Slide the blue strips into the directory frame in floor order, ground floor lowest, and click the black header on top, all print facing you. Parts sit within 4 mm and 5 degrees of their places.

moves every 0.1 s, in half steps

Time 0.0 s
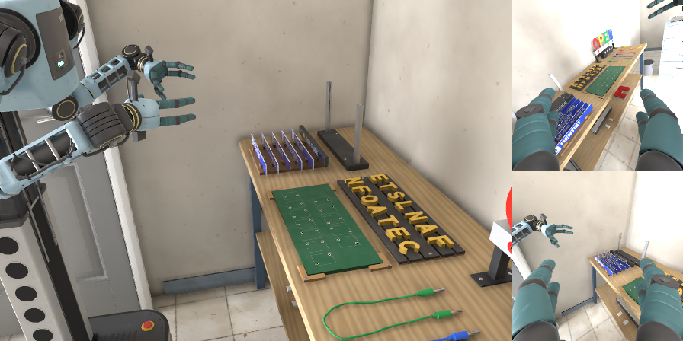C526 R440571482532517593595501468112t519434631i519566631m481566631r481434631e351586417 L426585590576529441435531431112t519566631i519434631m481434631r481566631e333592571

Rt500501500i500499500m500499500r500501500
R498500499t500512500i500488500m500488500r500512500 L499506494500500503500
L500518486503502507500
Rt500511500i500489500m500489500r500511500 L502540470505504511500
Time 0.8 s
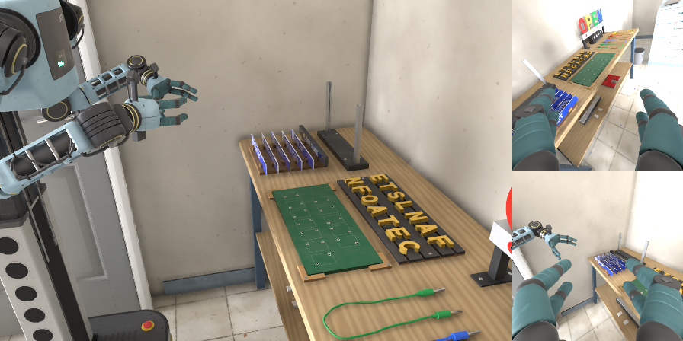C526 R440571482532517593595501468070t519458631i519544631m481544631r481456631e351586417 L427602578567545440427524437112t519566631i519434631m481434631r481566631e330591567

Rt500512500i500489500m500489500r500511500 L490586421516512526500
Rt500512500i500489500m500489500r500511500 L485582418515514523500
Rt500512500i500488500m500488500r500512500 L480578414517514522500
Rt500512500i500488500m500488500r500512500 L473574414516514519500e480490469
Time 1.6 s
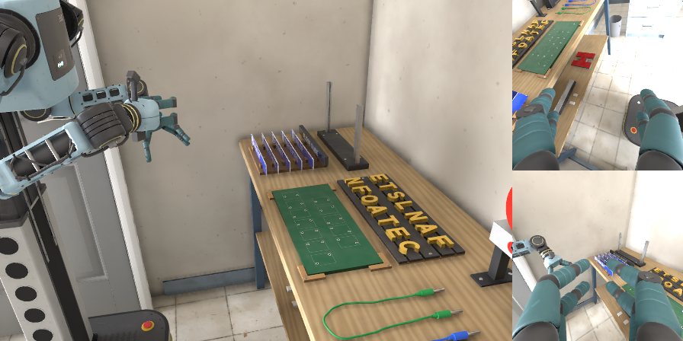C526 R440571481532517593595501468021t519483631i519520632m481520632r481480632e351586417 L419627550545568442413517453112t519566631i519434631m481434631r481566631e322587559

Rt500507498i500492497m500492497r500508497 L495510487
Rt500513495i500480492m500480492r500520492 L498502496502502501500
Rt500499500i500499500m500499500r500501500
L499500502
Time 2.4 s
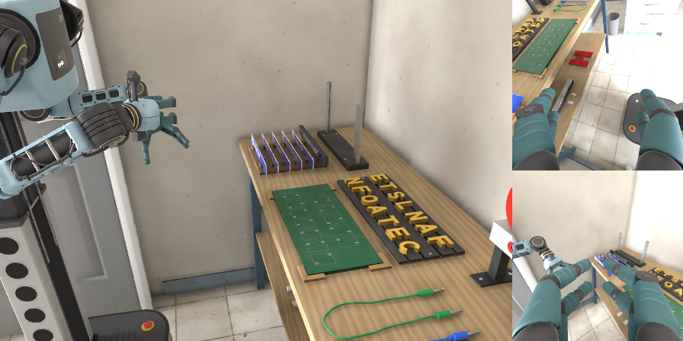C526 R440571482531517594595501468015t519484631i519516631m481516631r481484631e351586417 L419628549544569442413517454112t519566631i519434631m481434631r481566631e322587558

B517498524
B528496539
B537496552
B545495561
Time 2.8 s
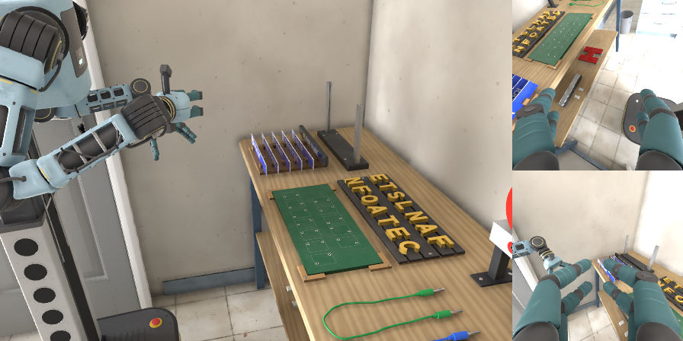C526 R455571494519517597598501481015t519484631i519516631m481516631r481484631e372586419 L426628558551569449420517443112t519566631i519434631m481434631r481566631e328587556

B549495567
B550495570
B549496568
B545496562
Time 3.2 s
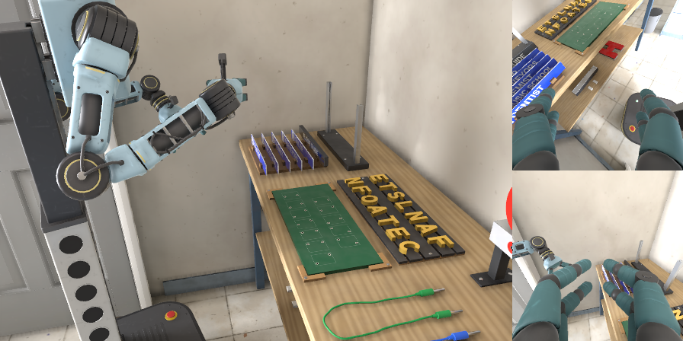C526 R477572519498517599600501502015t519484631i519516631m481516631r481484631e410586427 L435628575560569460433517428112t519566631i519434631m481434631r481566631e338587552

R495498504 B539496553
B530496542
B519497528
B509499513
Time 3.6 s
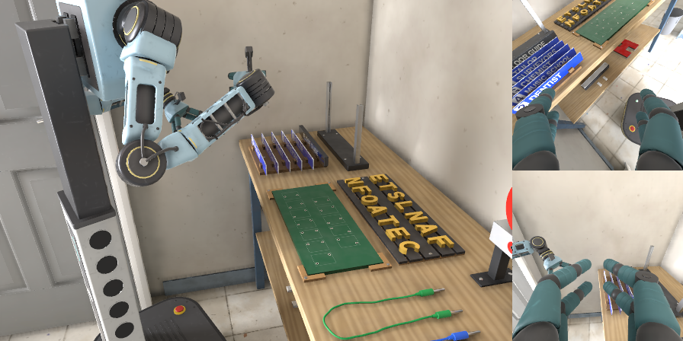C526 R486572535487517598599501513015t519484631i519516631m481516631r481484631e433586437 L438628586564569467441517421112t519566631i519434631m481434631r481566631e345587551

B507499509
B514498519
B527497536
B538496550
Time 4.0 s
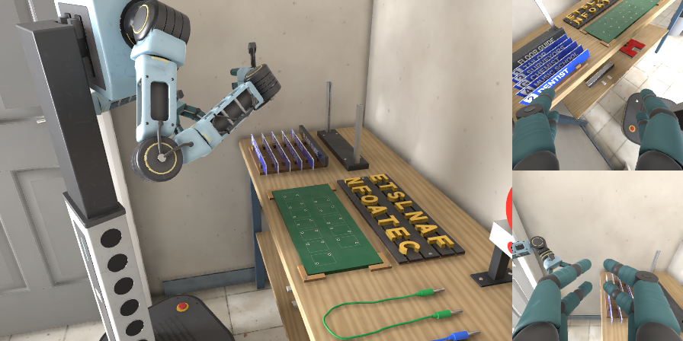C526 R489571544480516597598500520015t519484631i519516631m481516631r481484631e443586443 L437628591567569473448518416112t519566631i519434631m481434631r481566631e349587552

B546495560
B551495567
B553495570
B552495568
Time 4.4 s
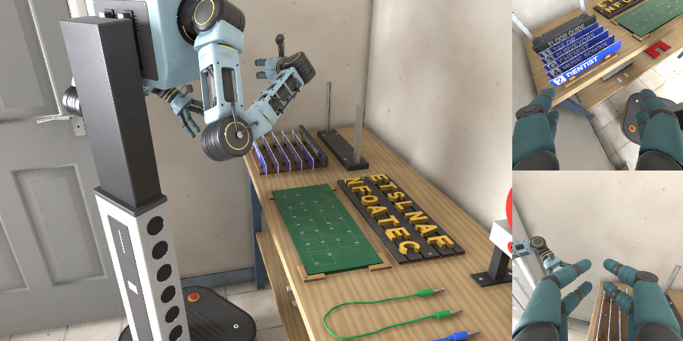C526 R502572576461517590592501540015t519484631i519516631m481516631r481484631e475586465 L441628612571569486466517408112t519566631i519434631m481434631r481566631e361587553

B547496562
B540497553
B530497541
B519497527
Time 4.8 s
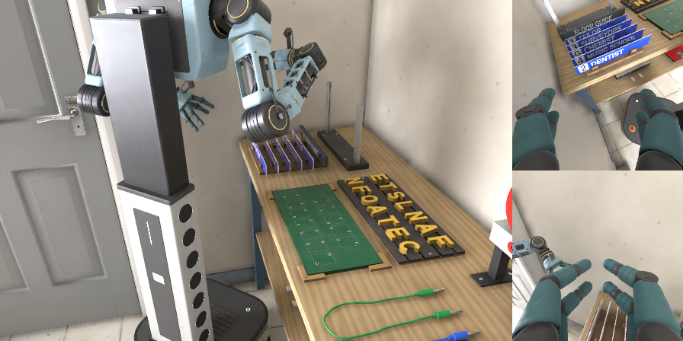C526 R505572600448517583585501553015t519484631i519516631m481516631r481484631e497586488 L440629626572569497480516403112t519566631i519434631m481434631r481566631e370587556

B508499511
hold
hold
hold
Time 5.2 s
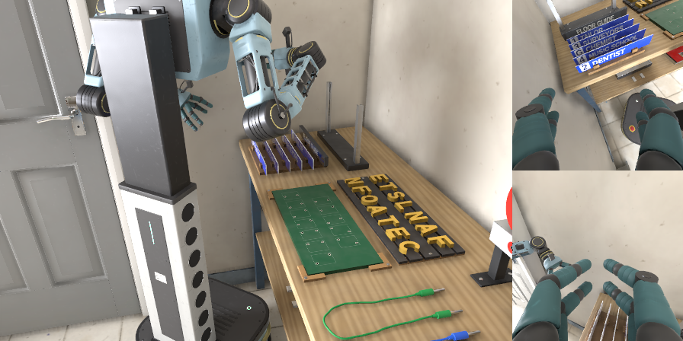C526 R504571600447517583584500554015t519484631i519516631m481516631r481484631e499586491 L439628626573569498481517403112t519566631i519434631m481434631r481566631e371587557

hold
hold
hold
hold
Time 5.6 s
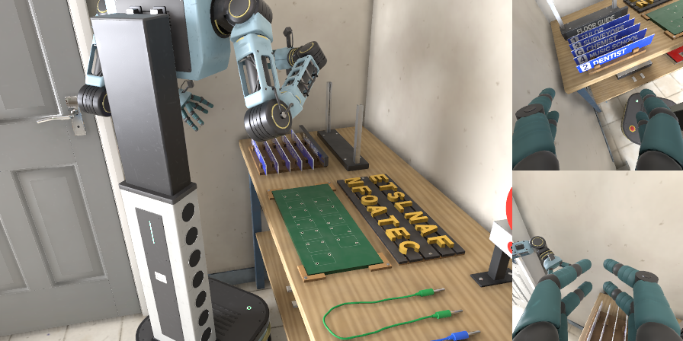C526 R505571601447517583584501554015t519484631i519516631m481516631r481484631e499586491 L439628627572569498481517403112t519566631i519434631m481434631r481566631e371587557

hold
E492501
E471504
E439509
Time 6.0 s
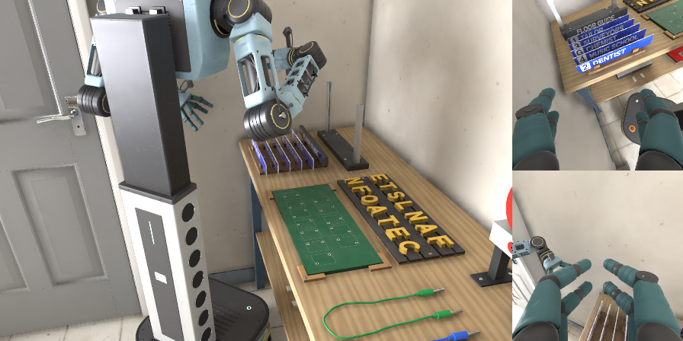C526 R505571600447517583584501554015t519484631i519516631m481516631r481484631e499586491 L439628626572569498481517403112t519566631i519434631m481434631r481566631e371587557

E406514
E379519
E365521
E365521
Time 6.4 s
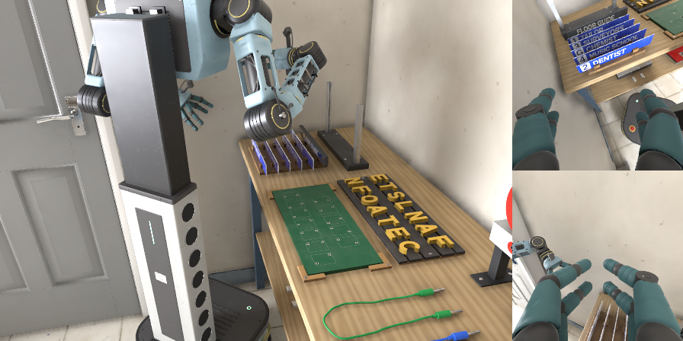C526 R505571600447517583584501554015t519484631i519516631m481516631r481484631e499586491 L439628626572569498481517403112t519566631i519434631m481434631r481566631e371587557

E379518
E406514
E442509
hold
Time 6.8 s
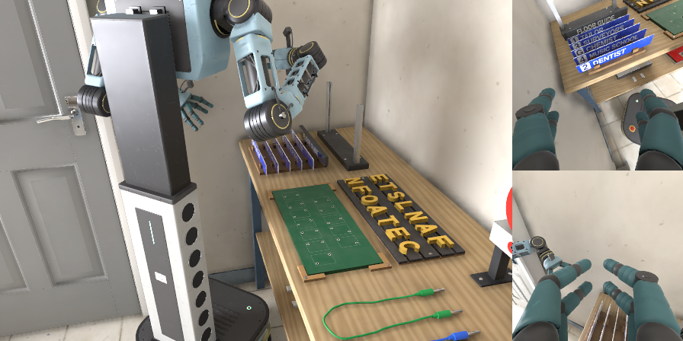C526 R505571600447517583584501554015t519484631i519516631m481516631r481484631e499586491 L439628626572569498481517403112t519566631i519434631m481434631r481566631e371587557

hold
hold
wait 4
R496500502
R487498511498496503500
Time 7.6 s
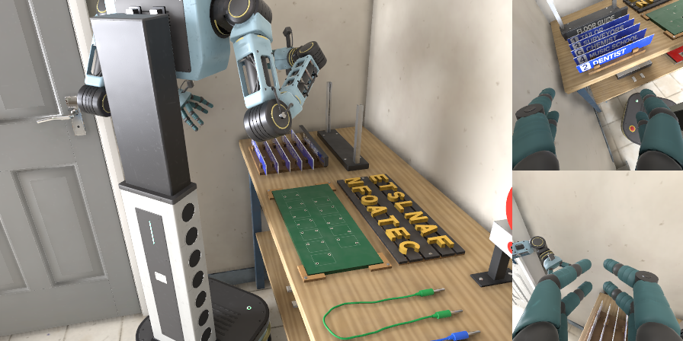C526 R504571601447517583584501554015t519484631i519516631m481516631r481484631e499586491 L439628626572569498481517403112t519566631i519434631m481434631r481566631e371587557

R473496523496490507500
R456494537492484509500
R438496547490480510500
R422498552482476511500
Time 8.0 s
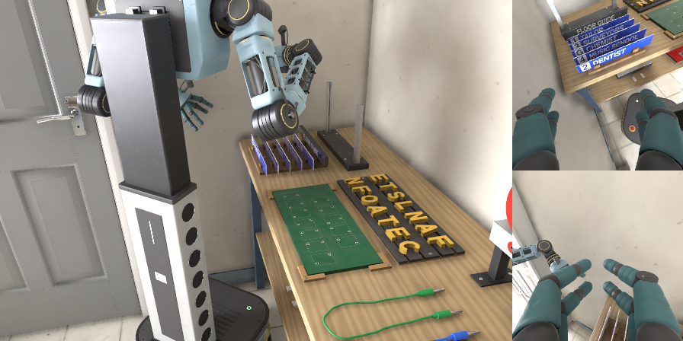C526 R497571606439517578579507561015t519484631i519516631m481516631r481484631e505588497 L439628626572569498481517403112t519566631i519434631m481434631r481566631e371587557

R407504552477472508500e570508575
R397514549468470503500e584498583
R394532540462470494500e591486590
R401554528455474486500e593474591
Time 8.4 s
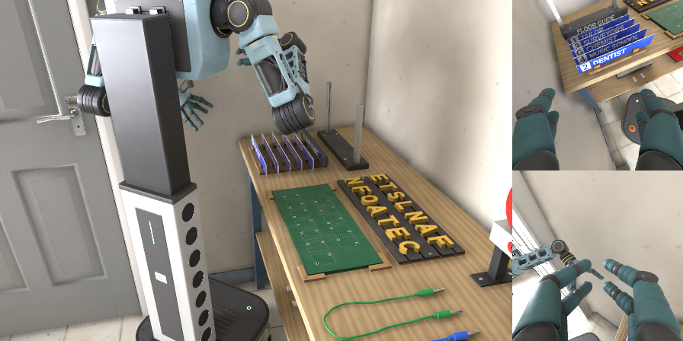C526 R479573615426528561567521571015t519484631i519516631m481516631r481484631e519588511 L439628627572569498481517403112t519566631i519434631m481434631r481566631e371587557

R417576516449482477500e594460589
R443598506445492468500e593444582
R479616497445502459500e591430574
R519630490446512453500e586422564
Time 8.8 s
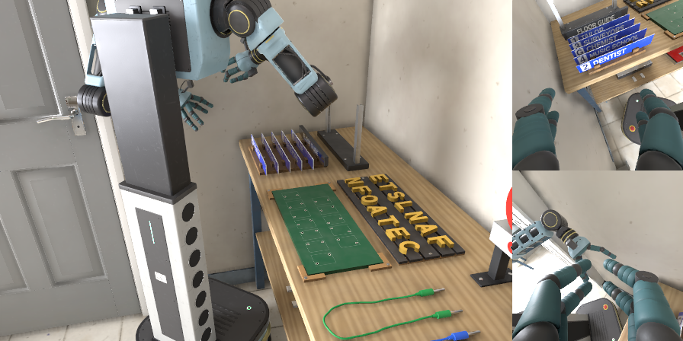C526 R467590617430557542566532567015t519484631i519516631m481516631r481484631e535580527 L439628627572569498481517403112t519566631i519434631m481434631r481566631e371587557

R559632486451522449500e577416551
R593626482457530447500e567414539
R618612480466536448500e558414527
R630592479473538452500e548420516
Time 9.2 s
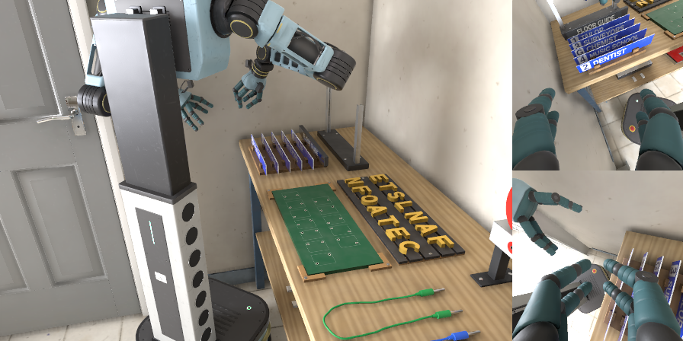C526 R482614615459586531585524546015t519484631i519516631m481516631r481484631e548565534 L439628627572569498481517403112t519566631i519434631m481434631r481566631e371587557

R633572478478538457500e537428508
R626554478483534462500e529440503
R607540479489530468500e521452500
R583526484493524475500e514466499
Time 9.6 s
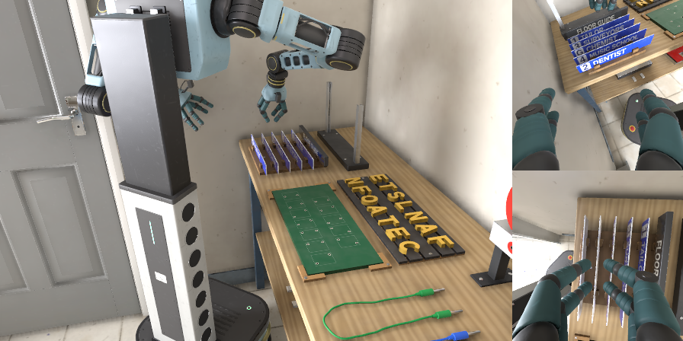C526 R506626611487595527597506524015t519484631i519516631m481516631r481484631e554553535 L439628627572569498481517403112t519566631i519434631m481434631r481566631e371587557

R553514489496516484500e509478501
R525506493
hold
hold
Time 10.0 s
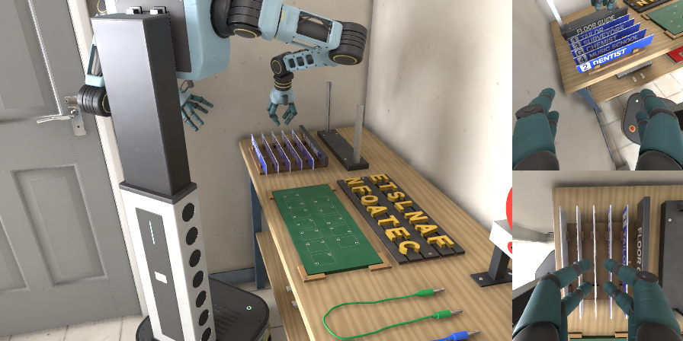C526 R513628609496597526599500517015t519484631i519516631m481516631r481484631e555550534 L439628627572569498481517403112t519566631i519434631m481434631r481566631e371587557

R498498499
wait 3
R497498498
hold
R497498498
hold
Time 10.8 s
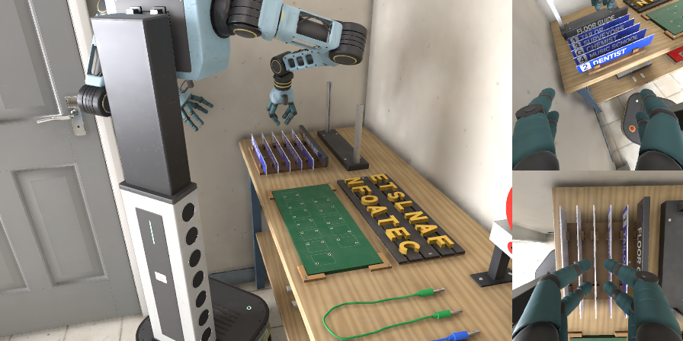C526 R513628609496597526599500517015t519484631i519516631m481516631r481484631e555550534 L439628627572569498481517403112t519566631i519434631m481434631r481566631e371587557

hold
R497512498
R495528497
R493550496
R493568496
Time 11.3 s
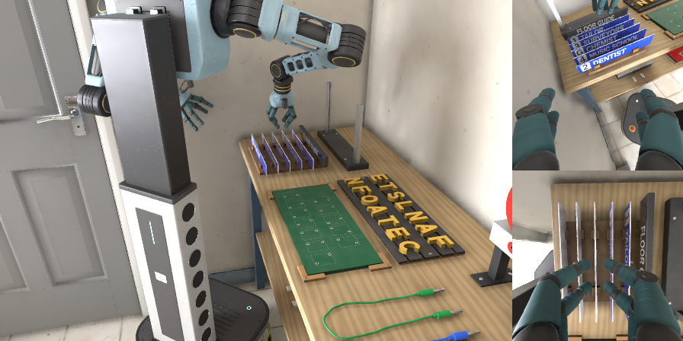C526 R513632609496597526599500517015t519484631i519516631m481516631r481484631e554553535 L439628627572569498481517403112t519566631i519434631m481434631r481566631e371587557

R494580494
R492582493
R492578493e482530515
R493570496t500505500i500495500m500495500r500505500
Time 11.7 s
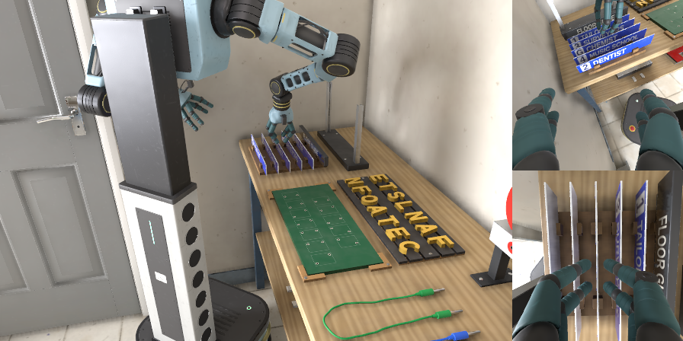C526 R512647608496597525599500517015t519484631i519516631m481516631r481484631e551559537 L439628627572569498481517403112t519566631i519434631m481434631r481566631e371587557

R497554498500498500500
R499540497t500505500i500495500m500495500r500505500
R499520497t500505500i500495500m500495500r500505500
R499508497t500505500i500495500m500495500r500505500
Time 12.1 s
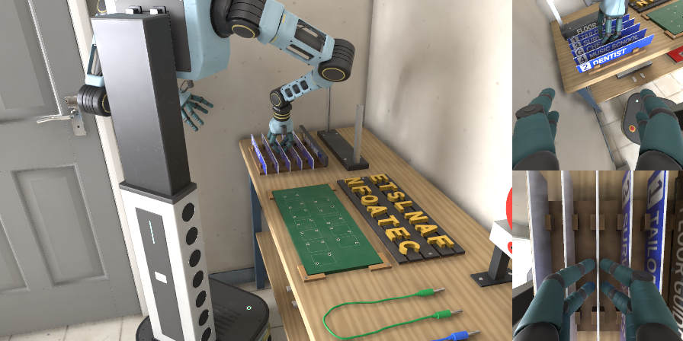C526 R511656608495597525598500518004t519490631i519510631m481510631r481490631e548562539 L439628627572569498481517403112t519566631i519434631m481434631r481566631e371587557

Rt500505500i500495500m500495500r500505500
Rt500501500i500499500m500499500r500501500
Rt500506497i500490495m500490495r500509495
R498498499t500511494i500481490m500482490r500518490
R498486499t500515492i500476486m500476486r500523487
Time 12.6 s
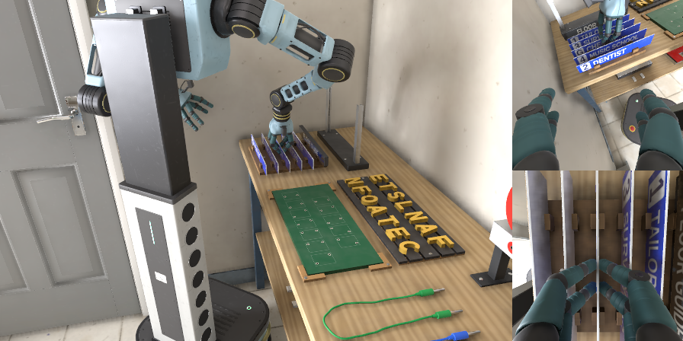C526 R511656608495597525598500518000t519493631i519507631m481507631r481493630e548562539 L439628627572569498481517403112t519566631i519434631m481434631r481566631e371587557

R498466499i500477487m500478487
R500436500i500478487r500521488
R504412500
R519396504e528448479
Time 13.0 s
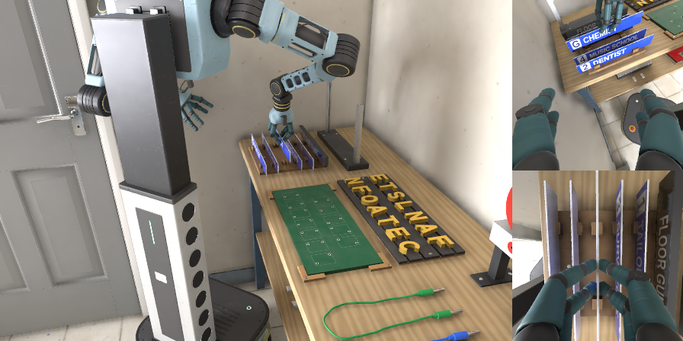C526 R512644608495597525598500518000t519494630i519507631m481507631r481494630e551558537 L439628627572569498481517403112t519566631i519434631m481434631r481566631e371587557

R538394506e528444475
R559400509e525444473
R575408514e522446471
R584414514
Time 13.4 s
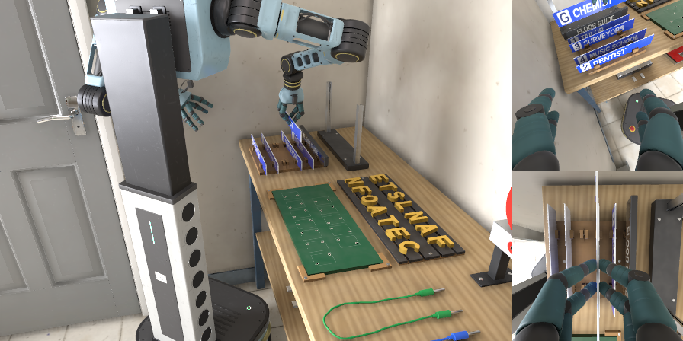C526 R523626610495597525598500518000t519494630i519507631m481507631r481494630e556548532 L439628627572569498481517403112t519566631i519434631m481434631r481566631e371587557

R586416515
R586418515
R584418514
R584418514
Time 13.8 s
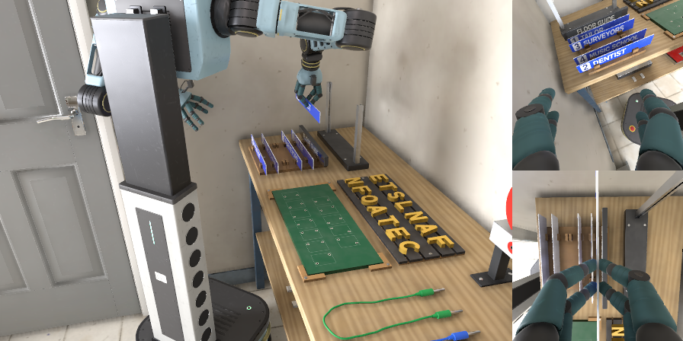C526 R539611613495597525598500518000t519494630i519507631m481507631r481494630e558541527 L439628627572569498481517403112t519566631i519434631m481434631r481566631e371587557

R586420515
R590426515
R595436516
R599458516
